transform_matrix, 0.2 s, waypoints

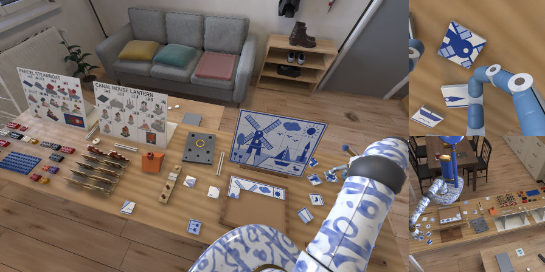R 679 -45 51, -1 0 -100, 59 -80 -1, 40, tips 0 -71 147, 6 2 145, -7 2 146. Base. Head 45 54. Camera -7 202 790, 42 42 -81, 71 -71 0
matrix: 0.804 0.595 -0.014 0.679 0.595 -0.804 0.001 -0.045 -0.010 -0.009 -1.000 0.051; gripper: 0.040; thumb: 0.000 -0.071 0.147; index: 0.006 0.002 0.145; middle: -0.007 0.002 0.146
base: 0.000 0.000 0.000
head: 0.785 0.936

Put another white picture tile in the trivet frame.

matrix: 0.805 0.593 -0.002 0.681 0.593 -0.805 0.002 -0.044 0.000 -0.003 -1.000 0.039; gripper: 0.026; thumb: 0.000 -0.072 0.147; index: 0.002 0.001 0.143; middle: -0.002 0.001 0.144
base: 0.000 -0.001 0.000
head: 0.781 0.936
